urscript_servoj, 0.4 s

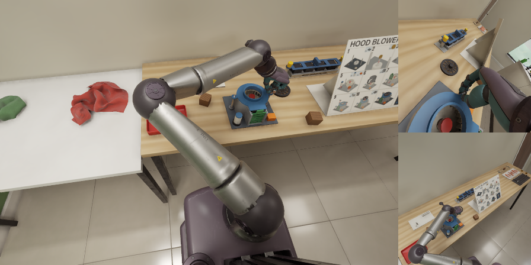R joints -41 68 -91 102 51 49 27, 509 -213 100, 1 -6 -100, 15 -99 6, 3, tips 9 38 123, 22 49 122, 7 62 126, -10 43 56, -22 42 51. Torso joints 656. Base. Camera 9 147 646, 51 -7 -86, -13 -99 0
servoj([-0.7119, 1.1867, -1.5923, 1.7882, 0.8959, 0.8612, 0.4650])
rq_move(248)
set_thumb([0.009, 0.038, 0.123])
set_index([0.022, 0.049, 0.122])
set_middle([0.007, 0.062, 0.126])
set_ring([-0.010, 0.043, 0.056])
set_little([-0.022, 0.042, 0.051])
set_torso([0.656])
set_base([0.000, 0.000, 0.0000])

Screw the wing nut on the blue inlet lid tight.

servoj([-0.5341, 1.4010, -1.6953, 1.4544, 0.7602, 1.4342, 1.1875])
rq_move(255)
set_thumb([0.021, 0.047, 0.120])
set_index([0.022, 0.050, 0.122])
set_middle([0.006, 0.049, 0.120])
set_little([-0.021, 0.042, 0.051])
set_torso([0.655])
set_base([0.000, 0.000, 0.0002])
